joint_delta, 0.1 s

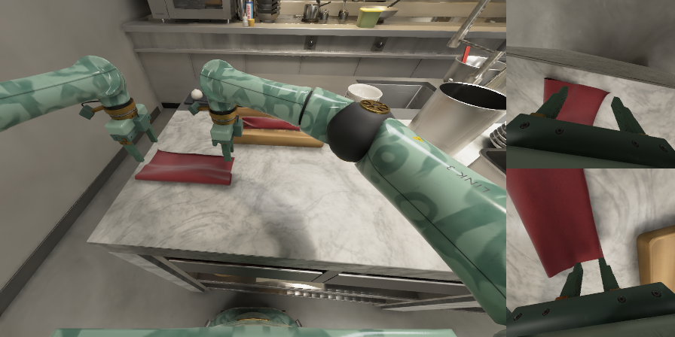R joints 95 -9 -86 52 121 -112 14, 539 75 48, 0 1 -100, 99 -11 0, 30. L joints 103 49 -98 80 126 -103 -33, 560 336 49, 1 0 -100, 99 -10 1, 79. Torso joints 314. Base. Head 0 49. Camera 153 0 417, 66 0 -75, 0 -100 0

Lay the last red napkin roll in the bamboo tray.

R505526492582515496559525 L510539497566501495528514 B500500500
